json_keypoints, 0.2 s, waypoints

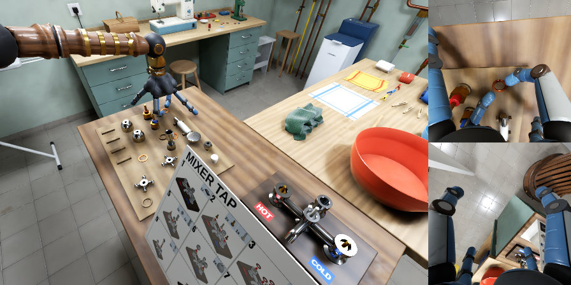R 558 -415 323, 0 0 -100, 0 100 0, 195, tips 0 -110 179, 109 0 179, 0 109 179, -109 0 179. L 563 798 11, 0 0 -100, 58 82 0, 37, tips 0 28 163, 146 0 157, 0 -28 162, -144 0 160. Base. Camera 439 43 569, 32 62 -71, 91 -41 4
{"right": {"points": [557.8, -414.8, 443.0, 557.6, -522.8, 323.2, 557.6, -307.4, 322.7], "thumb": [0.0, -109.6, 178.9], "index": [109.4, 0.0, 179.0], "middle": [0.0, 109.4, 179.0], "ring": [-109.4, 0.0, 179.0]}, "left": {"points": [563.1, 798.2, 130.7, 579.4, 821.3, 10.7, 546.8, 775.1, 10.7], "thumb": [0.0, 28.2, 162.9], "index": [146.1, -0.1, 157.2], "middle": [-0.2, -28.0, 162.5], "ring": [-143.8, 0.1, 159.6]}, "base": [0.0, 0.0, 0.000]}

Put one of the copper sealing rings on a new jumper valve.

{"right": {"points": [557.7, -415.7, 442.6, 557.6, -523.5, 322.8, 557.6, -308.1, 322.5]}, "left": {"points": [562.5, 797.6, 127.6, 579.1, 821.2, 7.7, 546.1, 774.4, 7.6], "thumb": [0.0, 28.1, 163.0], "index": [146.3, -0.1, 157.0], "middle": [-0.2, -28.3, 162.7], "ring": [-146.9, 0.1, 156.6]}, "base": [-0.4, 0.4, 0.000]}
